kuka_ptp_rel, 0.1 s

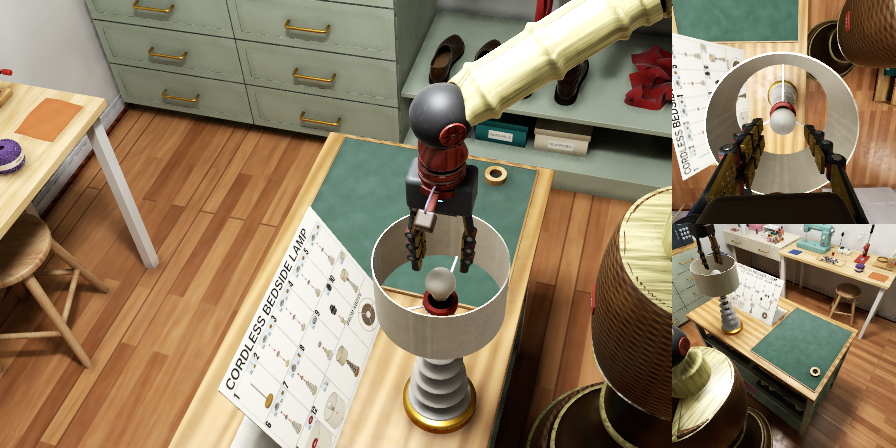R joints -28 -2 22 94 1 66 124, 475 243 446, -1 1 -100, -100 10 1, 57. Torso joints 307. Base. Camera 385 994 1383, 21 -63 -75, -97 -21 -9

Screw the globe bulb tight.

PTP_REL {A1 0.00, A2 -1.49, A3 -1.25, A4 -0.14, A5 -0.01, A6 2.87, A7 0.03}
